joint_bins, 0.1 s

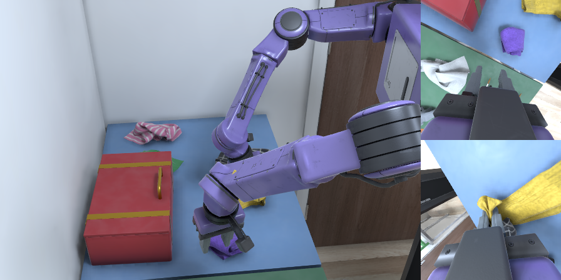R joints 89 5 49 72 -31 -77 -19, 422 -30 35, -41 -1 -91, 91 1 -41, 10. L joints 122 45 26 101 -49 -43 -23, 517 263 138, 12 -23 -97, -88 -47 0, 40. Torso joints 822. Base. Camera 435 950 890, 10 -82 -57, -99 -11 -2

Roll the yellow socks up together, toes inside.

124 125 129 119 135 120 126 19 128 128 128 128 128 128 128 109 128 128 128 128
